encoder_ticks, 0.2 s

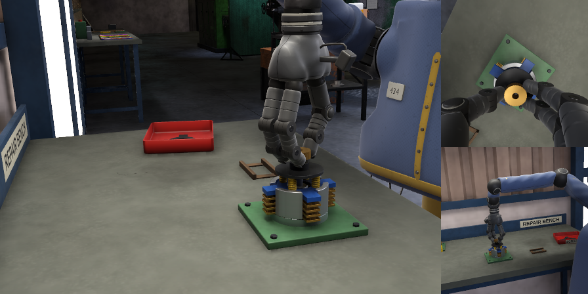R joints 122 -6 -99 78 -85 33 157, 700 273 123, 1 -1 -100, 96 28 0, 25, tips 0 -25 176, 15 22 177, -15 22 177. Torso joints 466. Base. Camera 1172 902 347, -45 -85 -27, -88 48 -4
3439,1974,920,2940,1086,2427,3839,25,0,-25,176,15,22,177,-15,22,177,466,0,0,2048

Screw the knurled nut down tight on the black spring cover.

3458,1973,894,2949,1117,2445,3817,11,0,-23,176,15,21,177,-15,21,177,465,0,0,2048
